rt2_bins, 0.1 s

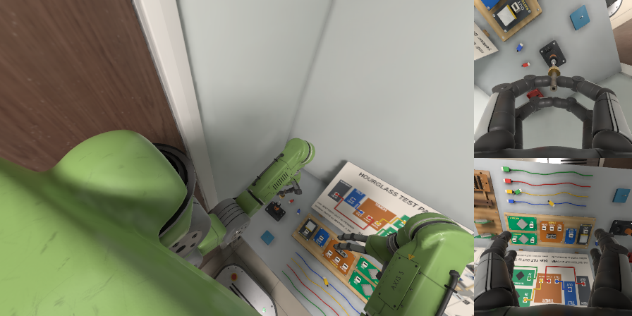R 417 -190 234, 0 0 -100, 0 100 0, 126, tips 18 -74 147, 18 74 147, -18 74 147, -18 -74 147. L 490 138 186, -1 1 -100, -80 61 1, 3, tips 19 11 130, 18 -9 131, -18 -5 129, -18 6 129. Base. Camera 91 51 834, 48 43 -77, 66 -75 0

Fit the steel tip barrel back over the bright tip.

0 128 128 128 128 128 128 0 128 128 128 128 128 128 128 128 128 128 128 128 128 128 124 128 128 128 255 128 128 128 128 128 128 128 128 128 128 128 128 128 128 128
